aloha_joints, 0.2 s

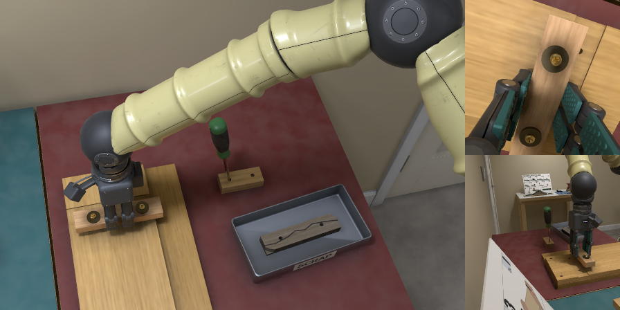R joints 120 4 38 87 -47 -49 -12, 794 55 80, 1 0 -100, 91 -42 1, 36. Torso joints 662. Base. Camera 274 316 1099, 39 -41 -82, -64 -77 8
[2.088, 0.063, 0.657, 1.524, -0.829, -0.862, -0.218, 0.32, 0.662, 0.000, 0.000, 0.000]

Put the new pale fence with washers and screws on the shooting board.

[2.060, 0.073, 0.672, 1.481, -0.808, -0.896, -0.256, 0.25, 0.662, 0.000, 0.000, 0.000]
